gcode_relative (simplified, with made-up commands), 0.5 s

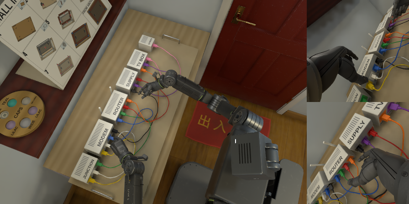R 597 -270 121, 36 87 -33, 53 -48 -70, 41, tips 12 3 104, 12 76 105, 6 37 62, -9 34 56, -18 33 50. L 574 52 181, 41 -11 -90, -72 57 -40, 40, tips 13 -3 105, 13 -75 106, 5 -37 62, -8 -33 56, -18 -33 50. Base. Camera 317 285 1397, 14 -39 -91, -91 -40 3

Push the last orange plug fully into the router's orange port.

T1 G91 G1 X-42.7 Y0.0 Z32.1 A-16.5 B-8.3 C11.8 S40.7
T2 G91 G1 X-54.0 Y58.3 Z10.8 A-1.3 B-0.1 C1.7 S40.7
